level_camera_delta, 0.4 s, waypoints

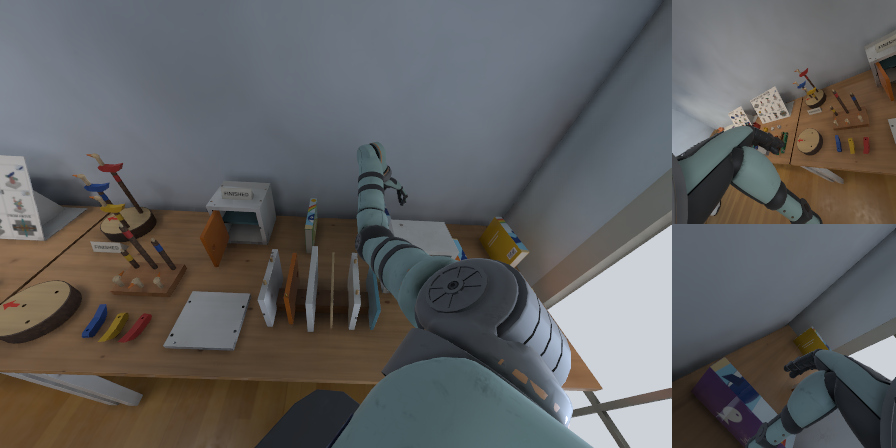R 211 476 644, -2 100 -1, 99 2 12, 81, tips 13 -10 103, 18 89 104, 3 90 105. L -521 188 35, 0 100 0, 71 0 -71, 81, tips 13 10 103, 18 -89 104, 3 -90 105. Base. Head -45 40. Camera 1431, 3 68 73, 100 -5 0

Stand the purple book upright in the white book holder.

R504500500501501498500t500500500i500500500m500500500 L498502499500500500500 B500500500
